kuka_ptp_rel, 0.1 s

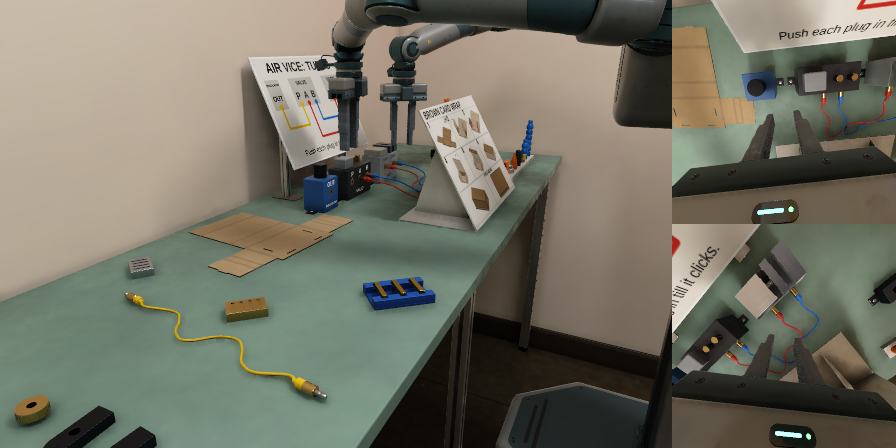R joints 100 23 -114 85 -80 71 -71, 677 -126 136, 1 0 -100, -77 -63 0, 36. L joints 98 22 -107 76 100 -78 55, 712 134 166, 0 0 -100, 5 -100 0, 36. Torso joints 790. Base. Camera 97 1232 392, 48 -81 -33, -86 -51 -2

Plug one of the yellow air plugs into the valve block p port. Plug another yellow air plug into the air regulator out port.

R: PTP_REL {A1 0.65, A2 -0.69, A3 -0.01, A4 0.67, A5 0.41, A6 0.09, A7 6.88}
